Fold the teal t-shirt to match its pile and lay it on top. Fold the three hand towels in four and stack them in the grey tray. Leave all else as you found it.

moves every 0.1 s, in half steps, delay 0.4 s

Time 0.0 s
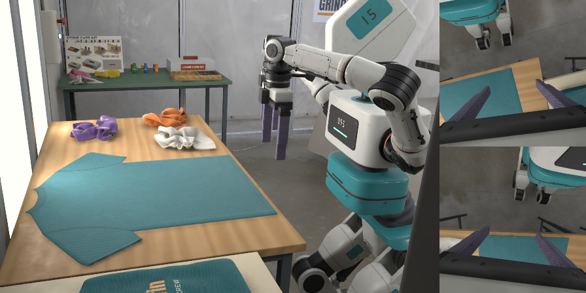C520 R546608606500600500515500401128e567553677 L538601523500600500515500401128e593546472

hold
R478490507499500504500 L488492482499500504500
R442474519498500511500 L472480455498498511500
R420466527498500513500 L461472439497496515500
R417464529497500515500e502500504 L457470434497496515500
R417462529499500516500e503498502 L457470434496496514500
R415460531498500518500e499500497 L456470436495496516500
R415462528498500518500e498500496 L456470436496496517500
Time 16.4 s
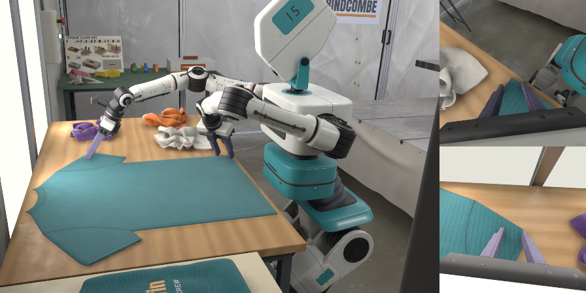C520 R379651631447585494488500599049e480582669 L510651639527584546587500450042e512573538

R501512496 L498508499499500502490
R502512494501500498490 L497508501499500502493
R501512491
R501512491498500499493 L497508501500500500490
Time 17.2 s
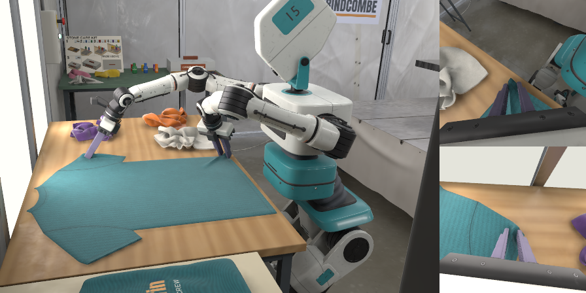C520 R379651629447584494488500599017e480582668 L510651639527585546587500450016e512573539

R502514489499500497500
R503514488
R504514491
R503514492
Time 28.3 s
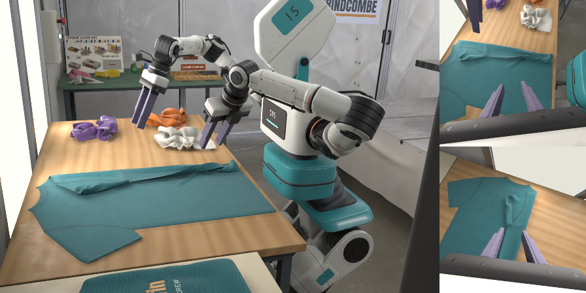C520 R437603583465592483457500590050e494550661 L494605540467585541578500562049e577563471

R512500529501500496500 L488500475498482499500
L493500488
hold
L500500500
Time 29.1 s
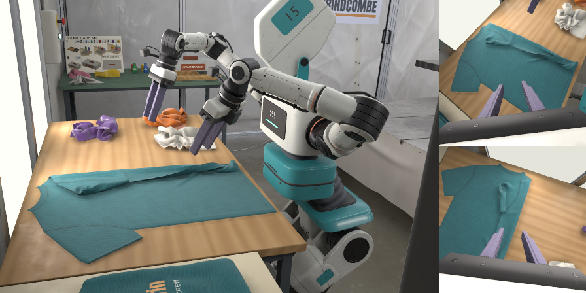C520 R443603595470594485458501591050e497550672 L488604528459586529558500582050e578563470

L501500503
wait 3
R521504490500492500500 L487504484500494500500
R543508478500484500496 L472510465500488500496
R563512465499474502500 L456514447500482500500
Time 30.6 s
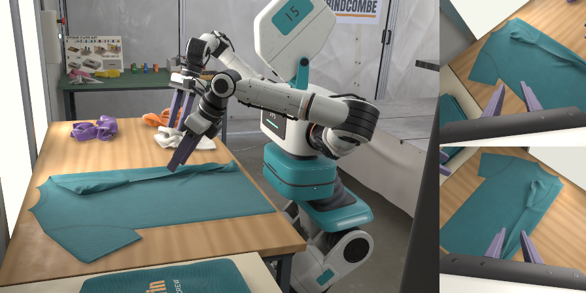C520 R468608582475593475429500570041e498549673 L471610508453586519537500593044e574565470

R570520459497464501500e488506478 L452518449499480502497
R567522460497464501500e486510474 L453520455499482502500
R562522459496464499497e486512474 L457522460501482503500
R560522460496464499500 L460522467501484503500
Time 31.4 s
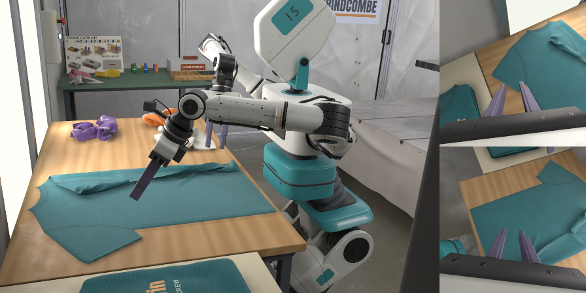C520 R500617563491592461403500523034e495550665 L450619485448585504507500600037e560566473

R547524464496464499497 L466522483499486502496
R546524466496464499500 L465522484501488503500
R545524467494464498500 L468522484501488503500e471520507
R542526468495466497500 L469522485499488502500e470522509
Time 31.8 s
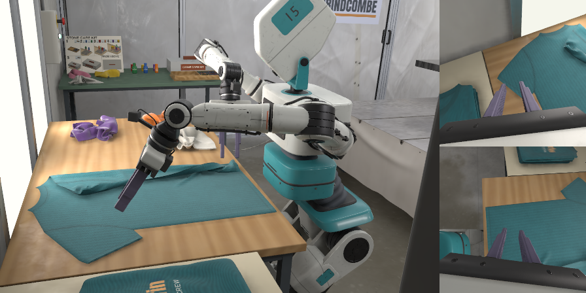C520 R513622554504590456400501492034e490556656 L440624479447585497494500600037e551568477

R541526470495466497497 L469524485499488502500
R539524470494464498500 L471524486499488502500
R539526470494464498500 L473524487499488502500
R536528471495466497500 L474524488499490502497
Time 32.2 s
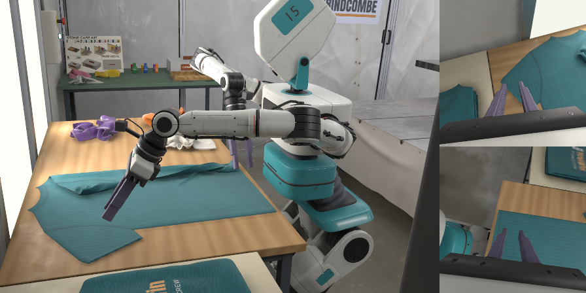C520 R523628547517588456406501466031e486563647 L433629476446584492485500599033e544571479

R532526473495466497500 L474524488499490502500
R529526474495466497500 L478524490499492502500
R529528474496466495500 L479524491501492503500
R525530476496464495500 L481524492501492503500
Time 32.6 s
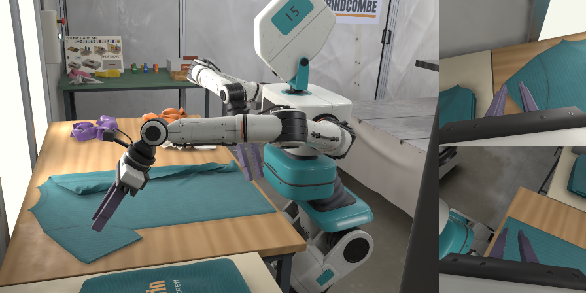C520 R531633541529587459417501444030e484571640 L428634473447584487477500597033e540573482

R523528476495466497500 L484526495499494502500
R515522481497472498500 L488520497499496502500
R509516487498480496500 L492514497500496500500
R504508493
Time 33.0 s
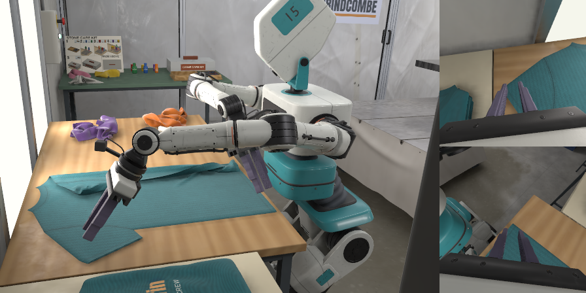C520 R538640535543584467437501422030e484584628 L422640471447583484470500595030e533578486

hold
R500500500499500502500
L500500500
hold
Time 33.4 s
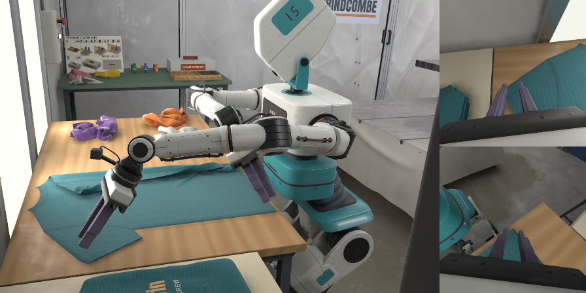C520 R540643532550582472450501413030e485590622 L420643470447583482468500595030e531579487

hold
R504512501 L499514497
R507526500 L497526493
R507530500 L497530491
R507528500 L497526493
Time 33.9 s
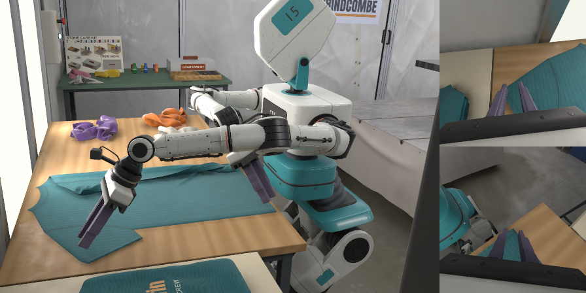C520 R540644531549582472450501413030e485591622 L420643470447583482468500595030e531580487

R506516499 L499516497
hold
R499500502500500500497 L500500500
R499500502500500500496
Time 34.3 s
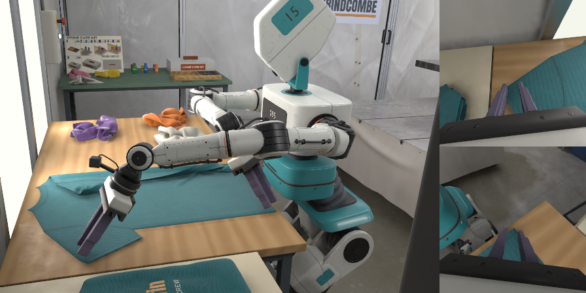C520 R542649532549582472450500413030e485593622 L420649469447583482468500595030e530583487

R500500500500500500508
hold
hold
hold
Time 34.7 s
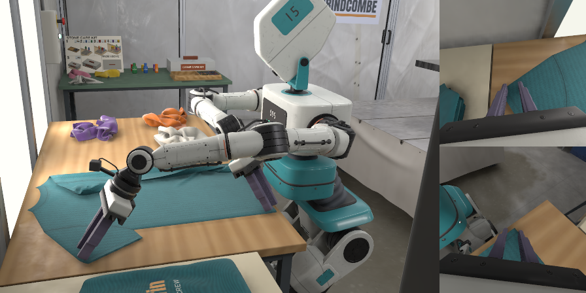C520 R542650532549582472450500413027e485594622 L420650469447583482468500595030e530583487

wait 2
R500502500
R500504500 L500504500
L500506500
R500504500 L500508500
L500508500
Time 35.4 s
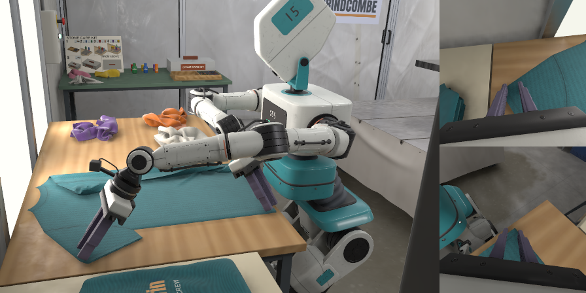C520 R542650531549582472450500413028e485594622 L420650469447583482468500595030e530583487

R500504500 L500510500
R500506500502500501495 L500510500500500500494
hold
hold
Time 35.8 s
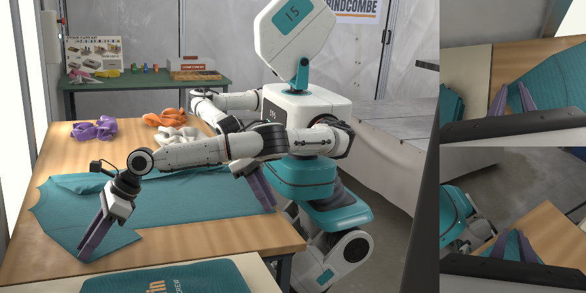C520 R542650531549582472450500413028e485594622 L420650469446582482468500595030e530583487

hold
hold
L501512498
hold
hold
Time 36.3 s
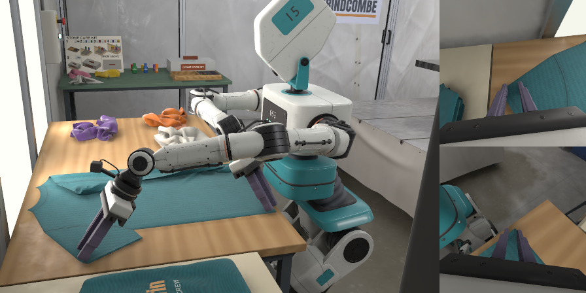C520 R542650531549583472450501413023e485594622 L420650469446582482468500595026e530583487

L501510498
hold
L501512498
hold
hold
hold
hold
L501510498
hold
L501512498
hold
hold
hold
hold
hold
R500508500 L501510498
hold
R500506500 L501512498
hold
hold
hold
hold
hold
hold
hold
L501510498
hold
L501512498
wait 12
L501510498
hold
R498506499500500500494 L500512500499500497494
L499512502
R500506500500500500490 L499512504501500498490
L498512506501500498490
R498506499500500500490 L499512504499500497493
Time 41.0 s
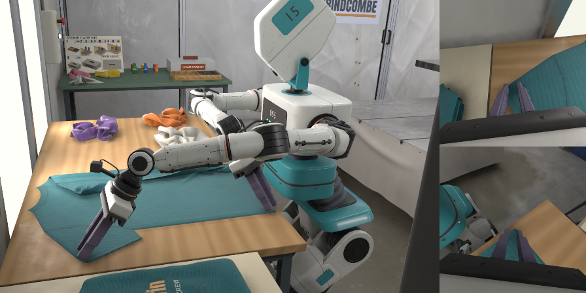C520 R542650531549583472450500413023e485594622 L420650469446582482468500595024e530584487

R498506499500500500493 L500512507499500497493
R498504499502500501495 L501512506501500498495
L500512507
R500506500 L498512506
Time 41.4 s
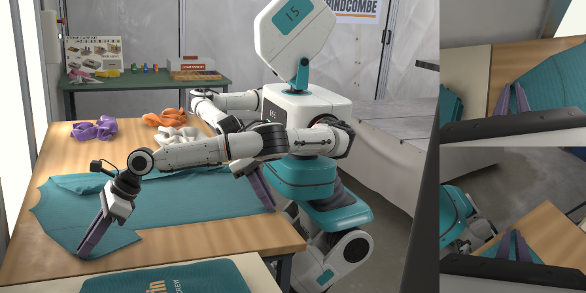C520 R542650532549582472450500413009e485594622 L419650470446582482468500595006e529584487

L499512509
hold
L501514503
hold
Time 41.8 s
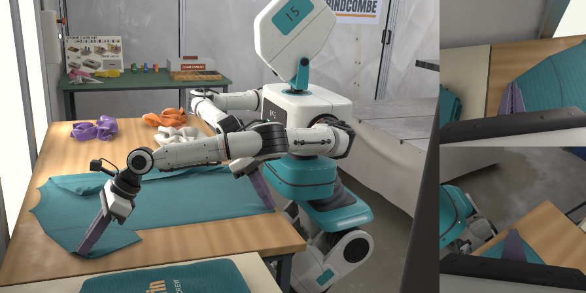C520 R542650531549583472450501413000e485594621 L419650470446582481468500595002e529583488

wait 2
R496494502
R492484505500500500520
R488480504
R485482505500500500540
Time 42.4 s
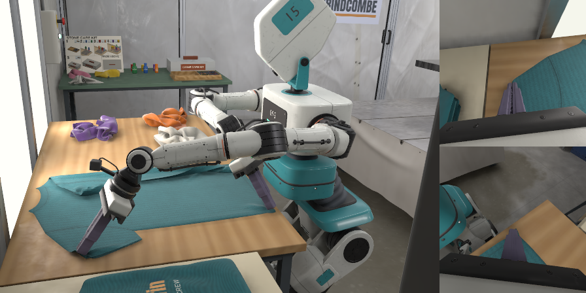C520 R542650531549583472450500413000e485594622 L419650471446582481468500595002e529583488

R486486503500500500540
R489492502500500500540
R492498502500500500529
R496500499
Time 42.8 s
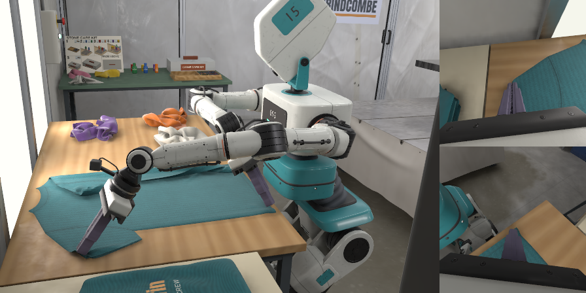C520 R541648532549583472450500413000e485593623 L419650471446582481468500595002e529583488

hold
hold
hold
hold
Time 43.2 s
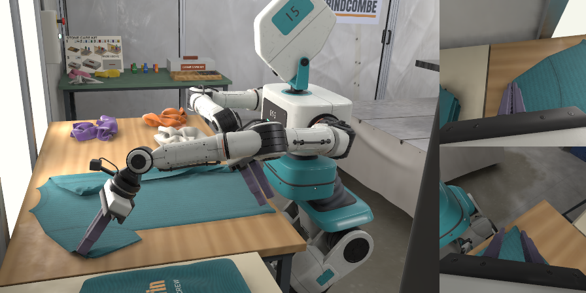C520 R538646533549583472450500413044e484592624 L419650471446582481468500595002e529583488

R499510497501500503503
R498520496502500504504
R497524493502500504500
R497522493502500504500
R498514496
hold
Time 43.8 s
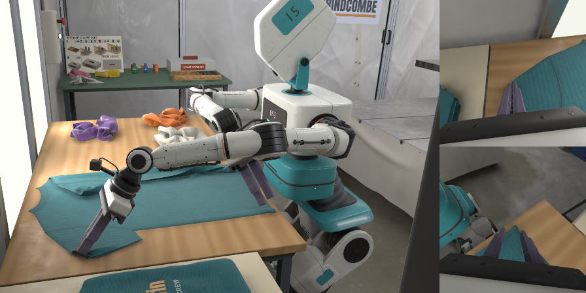C520 R539647533548583472450500413044e485592623 L419650471446582481468500595002e529583488

hold
hold
hold
R498504499
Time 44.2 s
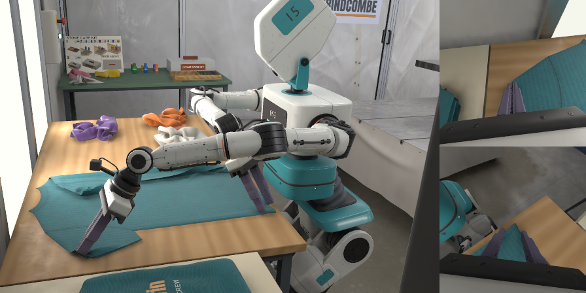C520 R538650532546585474450500413048e485593622 L419650471446582481468500595002e529583488

hold
R498506499
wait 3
R497508501500500500492
hold
hold
R498506499
hold
hold
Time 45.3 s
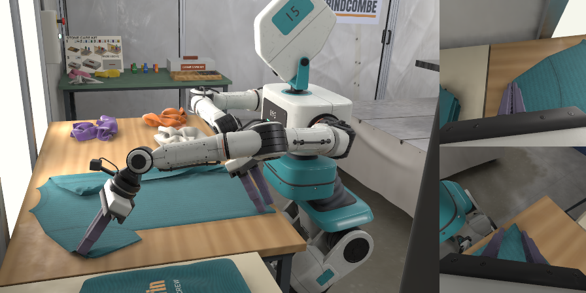C520 R538650532547584473450500413048e485593622 L419650471446582481468500595002e529583488

R500508500502500501492
hold
hold
R500506500
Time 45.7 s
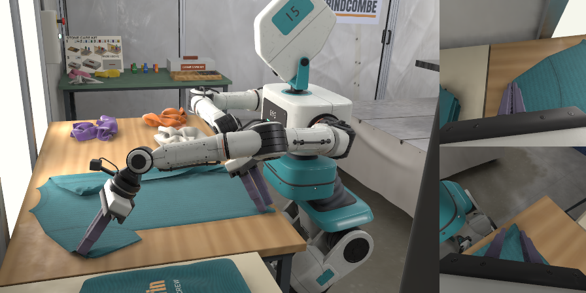C520 R538650532547584473450500413040e485593622 L419650471446582481468500595002e529583488

R500506500500500500491
hold
hold
R498508499
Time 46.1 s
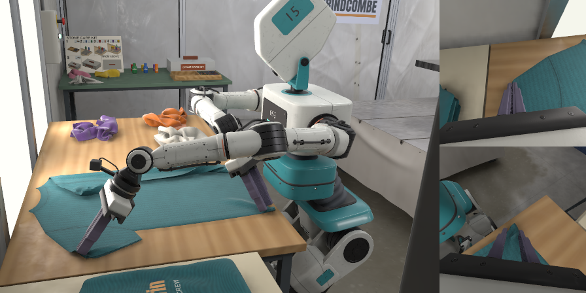C520 R538650532546585474450500413032e485593622 L419650471446582481468500595002e529583488

R498508499502500501492
hold
hold
hold
R500508500500500500492
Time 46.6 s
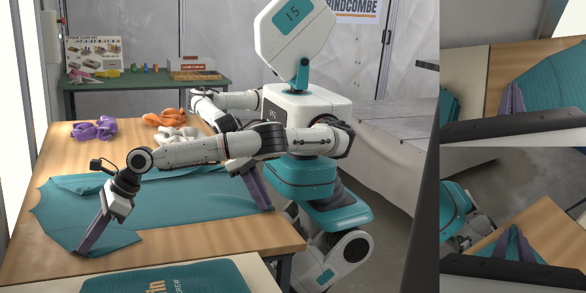C520 R538650532547584473450500413024e485593622 L419650471446582481468500595002e529583488

R500508500500500500492
R500506500500500500495
R500508500
hold
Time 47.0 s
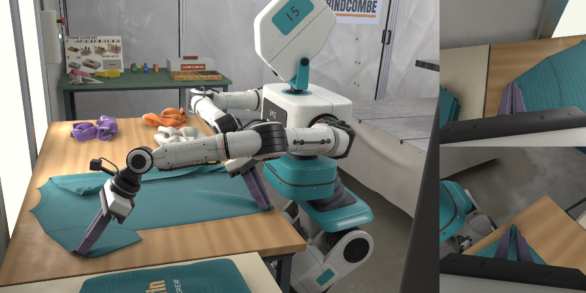C520 R538650532546585473450500413006e485593622 L419650471446582481468500595002e529583488

hold
hold
hold
hold
hold
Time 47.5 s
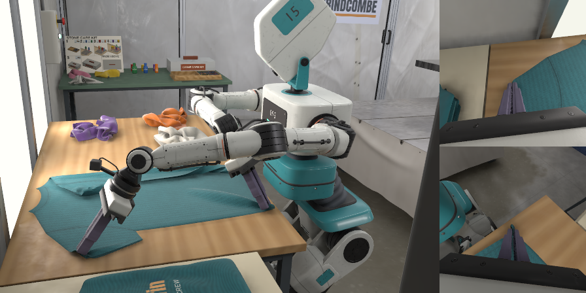C520 R538650532546584473450500414005e485593622 L419650471446582481468500595002e529583488

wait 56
R499502502 L499500504499504497500
R499496502500502500500 L499484509498508499500
R499488504498506496500 L496460514496510502500
R500478507496508495500 L494440520493512503500
R497476508497508493500 L493438529493516500500
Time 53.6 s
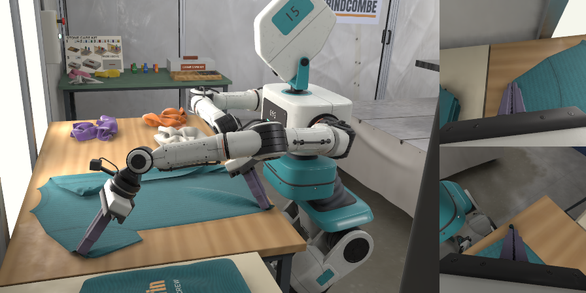C520 R538650532546584473450500414002e485593622 L419650472446582482469501595002e529583488

R497478508497506493500 L491442535494516501500
R497482512496506495500 L489448538493514503500
R497484515496506495500 L488452544493512503500
R495484516498506496500 L486456551496512502500
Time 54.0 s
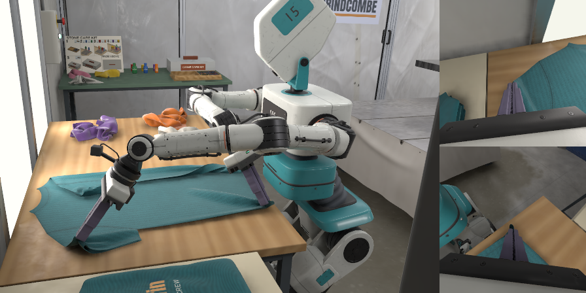C520 R537647533547583469445500416002e483592626 L418639476444581484478504597002e530578488

R495486516499506494500 L487462553496512502500
R495488516498506496500 L487468556494512501500
R495490518498506496500 L485472560494512501500
R494490520498506496500 L484476561496510502500
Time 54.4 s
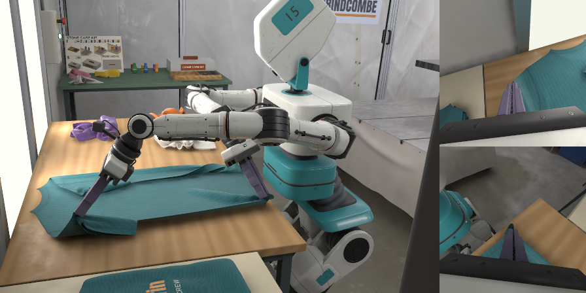C520 R537643536549580465442500419002e482592630 L415630484441579485486508599002e530575490

R495492518498504496500 L486478562496510502500
R494494520498504496500 L486480562496512502500
R494494520498506496500 L486484562496512502500
R494494520498506496500 L485488564496510502500e485486533
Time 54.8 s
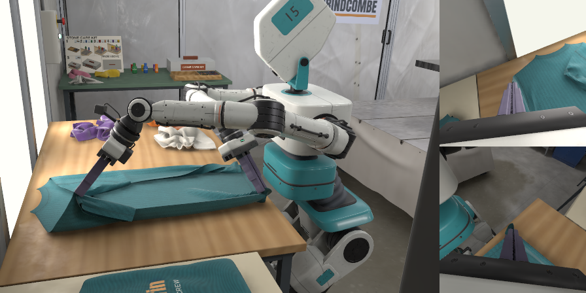C520 R535640540549578461438500422002e480591638 L412622499439578488496512599002e528570496

R494496520498504496500 L485490564496510502500
R492498519497504498500 L485496564495510504500
R494500520497506498500 L485502564495510504500
R494502520498506496500 L483504566494510501500
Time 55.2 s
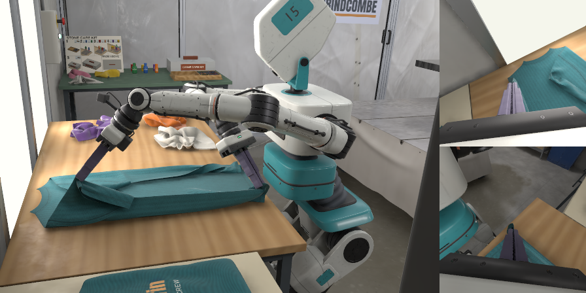C520 R534639544550576458435500424002e478592645 L409618513437577491504515599002e525568502

R494502520498506496500 L483506566496510502500
R494502520498504496500 L485510567496510502500
R494504520498504496500 L486510565495512504500
R494504520495506497500 L485512564493512503500
